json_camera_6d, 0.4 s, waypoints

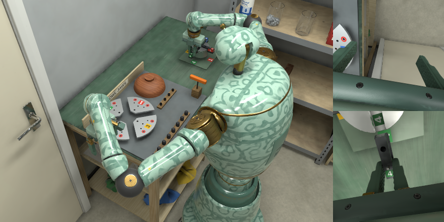R 141 -319 1767, -1 68 74, 86 38 -34, 16. L -242 121 1255, -2 68 73, -58 59 -56, 110. Base. Camera 1178, 2 -68 -74
{"right": {"position": [0.141, -0.319, 1.767], "rotation": [0.511, -0.629, 0.586, 0.860, 0.384, -0.337], "gripper": 0.016}, "left": {"position": [-0.242, 0.121, 1.255], "rotation": [0.816, 0.431, -0.385, -0.578, 0.591, -0.563], "gripper": 0.110}, "base": [0.000, 0.000, 0.000]}

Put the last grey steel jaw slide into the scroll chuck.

{"right": {"position": [0.142, -0.312, 1.774], "rotation": [0.511, -0.629, 0.586, 0.860, 0.393, -0.327], "gripper": 0.000}, "left": {"position": [-0.242, 0.120, 1.255], "rotation": [0.810, 0.442, -0.385, -0.585, 0.588, -0.558], "gripper": 0.110}, "base": [0.000, 0.000, 0.001]}
